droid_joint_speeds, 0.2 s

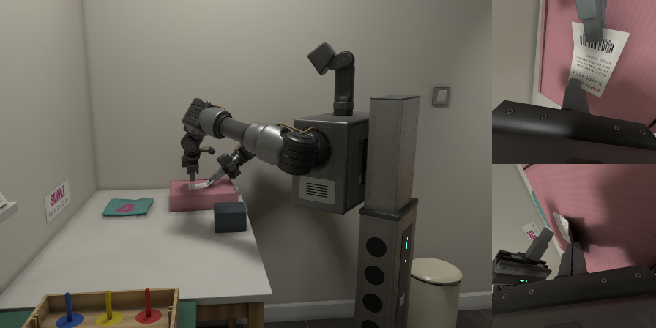R joints 72 32 -72 86 -42 1 -10, 667 -62 92, 36 76 -54, -39 -41 -83, 0. L joints 104 2 -122 61 -39 16 28, 727 -2 104, 36 -35 -86, -63 60 -50, 0. Torso joints 598. Base. Camera -487 1250 534, 58 -79 -21, -80 -59 0

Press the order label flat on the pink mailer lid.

[0.00, 0.00, 0.00, 0.00, 0.00, 0.00, 0.00, 1.00, -0.04, 0.00, -0.01, -0.01, 0.02, -0.02, -0.01, 0.98, 0.000, 0.000, 0.000, 0.00]
